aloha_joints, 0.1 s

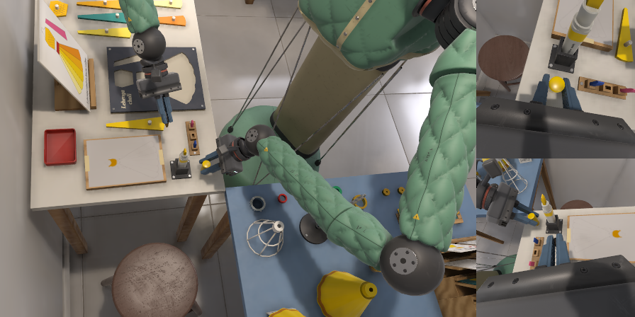R joints 89 50 -133 119 31 -4 -145, 601 -110 139, 19 74 -64, 97 -26 -1, 5. L joints 71 37 -124 122 2 -59 -85, 563 42 40, 56 -31 -77, -48 -88 0, 24. Torso joints 828. Camera 986 332 1171, -41 -20 -89, -76 61 22
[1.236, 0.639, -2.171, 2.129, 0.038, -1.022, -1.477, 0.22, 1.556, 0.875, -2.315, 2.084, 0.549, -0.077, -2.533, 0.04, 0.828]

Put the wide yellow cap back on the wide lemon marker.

[1.284, 0.654, -2.161, 2.185, 0.091, -1.046, -1.498, 0.00, 1.555, 0.876, -2.315, 2.085, 0.549, -0.077, -2.533, 0.00, 0.828]
